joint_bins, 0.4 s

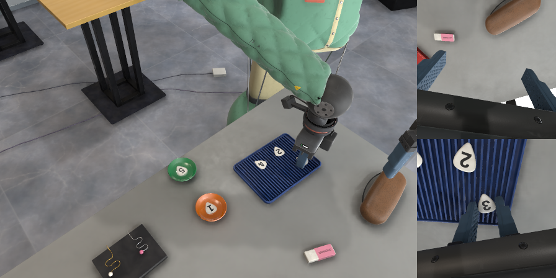R joints -51 140 42 114 111 -61 8, 706 -219 21, 0 0 -100, -75 66 0, 25. L joints 107 8 -91 65 105 -98 58, 890 -123 238, 0 0 -100, 0 100 0, 110. Torso joints 444. Camera 1151 -514 670, -63 8 -77, 11 99 1

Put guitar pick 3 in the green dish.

130 127 128 128 130 126 126 1 128 128 128 128 128 128 128 255 128
